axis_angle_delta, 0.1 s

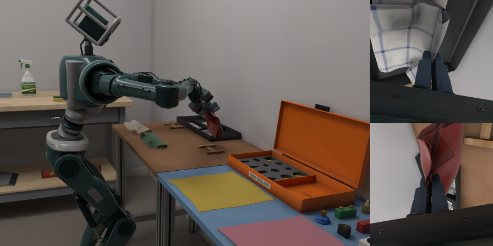R 564 -187 177, 68 25 -69, -71 -2 -71, 4. L 709 11 63, 45 -26 -85, 88 -4 48, 4. Base. Camera -225 -1730 526, 38 90 -23, 92 -39 3

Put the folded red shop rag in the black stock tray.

right position: 0.0 0.0 0.0; rotation: 0.23 0.97 0.06 0.1; gripper: 0.3
left position: 0.1 0.0 -0.2; rotation: 0.45 0.08 0.89 0.4; gripper: 0.0
base: 0.0 0.0 0.0
